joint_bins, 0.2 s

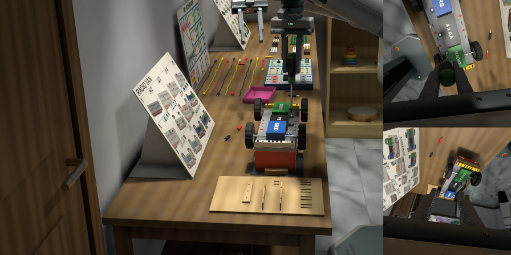R joints 96 59 -74 108 125 -76 -37, 544 -192 317, 0 66 -75, -100 0 0, 52. L joints 121 17 -99 118 117 -77 -16, 435 0 255, 0 0 -100, 93 -37 0, 29. Torso joints 607. Base. Camera 718 1789 760, 3 -93 -36, -100 -1 -6

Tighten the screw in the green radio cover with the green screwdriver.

128 128 128 128 128 128 128 103 139 125 115 127 136 139 203 37 128 128 128 128
